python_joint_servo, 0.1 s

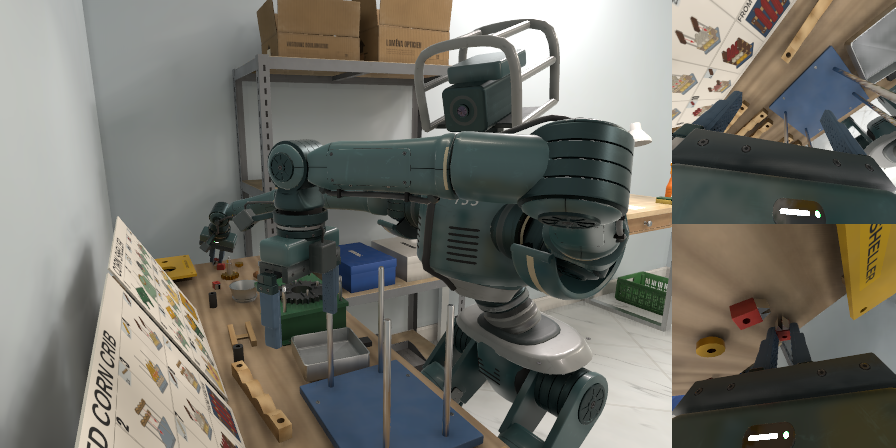R joints 88 65 -118 28 -92 55 -90, 419 -814 22, 4 -54 -84, 88 -38 28, 18. L joints 120 32 -106 95 -65 88 -1, 460 129 202, 0 -1 -100, -87 -50 0, 110. Torso joints 303. Base. Camera 648 637 455, -42 -88 -22, -90 43 -2
right.servo_j([1.531, 1.127, -2.054, 0.488, -1.606, 0.966, -1.571])
right.gripper.move(0.018)
left.servo_j([2.091, 0.562, -1.855, 1.660, -1.135, 1.538, -0.022])
left.gripper.move(0.110)
torso.move(0.303)
base.move(0.000, 0.000, 0.000)

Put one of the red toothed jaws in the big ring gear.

right.servo_j([1.528, 1.126, -2.053, 0.484, -1.603, 0.964, -1.573])
right.gripper.move(0.000)
